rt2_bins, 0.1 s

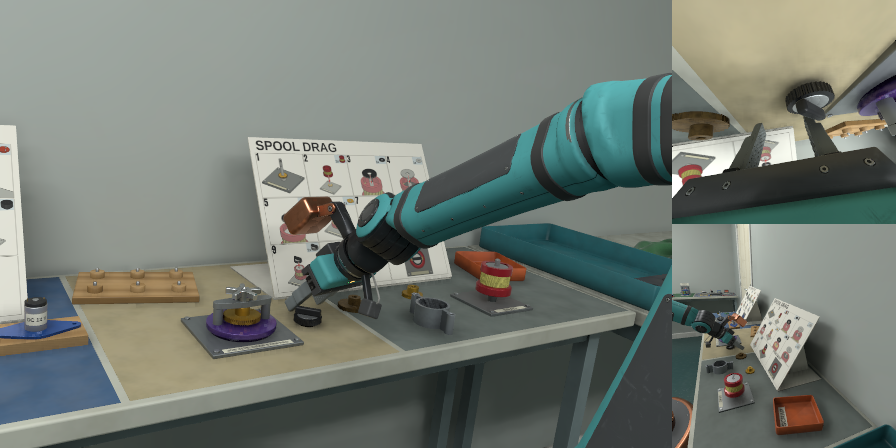R 552 93 22, 65 28 -71, -38 93 1, 54. Camera -346 477 376, 88 -42 -22, -41 -91 10

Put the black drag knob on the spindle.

0 128 128 135 127 128 129 131
